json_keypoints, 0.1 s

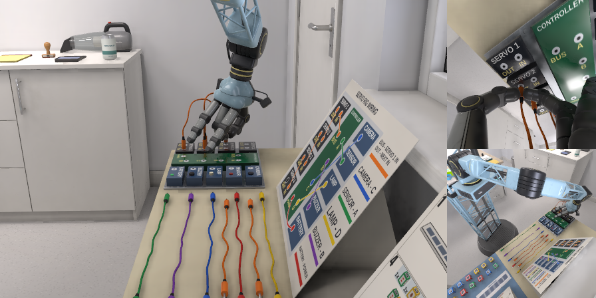R 757 341 51, -16 16 -97, -82 -58 4, 3, tips 0 -14 157, 30 123 158, 0 12 161, -30 126 156. Base. Camera 339 -862 463, 30 89 -33, 95 -33 -2
{"arm": {"points": [776.4, 321.8, 167.2, 766.2, 348.1, 50.0, 747.0, 334.6, 51.0], "thumb": [0.0, -14.4, 157.4], "index": [30.3, 123.5, 158.1], "middle": [0.0, 12.4, 160.9], "ring": [-30.3, 125.9, 155.5]}, "base": [0.0, 0.0, 0.000]}

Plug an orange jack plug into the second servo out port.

{"arm": {"points": [776.5, 321.6, 156.9, 765.1, 346.9, 39.7, 748.7, 335.4, 40.5], "thumb": [0.0, 2.6, 146.2], "index": [30.3, 127.1, 154.3], "middle": [0.0, -15.3, 140.0], "ring": [-30.3, 125.8, 155.9]}}
